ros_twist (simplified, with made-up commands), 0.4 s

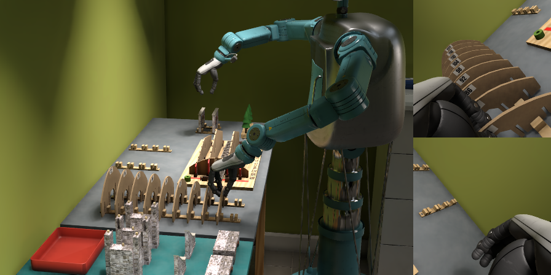R 501 -358 194, 0 0 -100, 100 1 0, 26, tips 15 27 124, 24 67 126, 7 67 126. L 472 376 58, 7 -1 -100, -98 19 -7, 0, tips 15 -37 125, 23 -51 126, 7 -53 124. Base. Camera 563 2150 817, -2 -95 -31, -100 3 0

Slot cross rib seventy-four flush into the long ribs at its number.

right_twist: {linear: {x: 0.000, y: 0.000, z: 0.000}, angular: {x: 0.00, y: 0.00, z: 0.00}}
right_gripper: {position: 0.026}
right_thumb: {thumb_x: 0.000, thumb_y: 0.000, thumb_z: 0.000}
right_index: {index_x: 0.000, index_y: 0.000, index_z: 0.000}
right_middle: {middle_x: 0.000, middle_y: 0.000, middle_z: 0.000}
left_twist: {linear: {x: -0.001, y: -0.018, z: 0.094}, angular: {x: 0.00, y: 0.00, z: -0.04}}
left_gripper: {position: 0.000}
left_thumb: {thumb_x: 0.001, thumb_y: -0.002, thumb_z: -0.001}
left_index: {index_x: 0.000, index_y: 0.000, index_z: 0.000}
left_middle: {middle_x: 0.000, middle_y: 0.000, middle_z: 0.000}
cmd_vel: {linear: {x: 0.000, y: 0.000}, angular: {z: 0.000}}
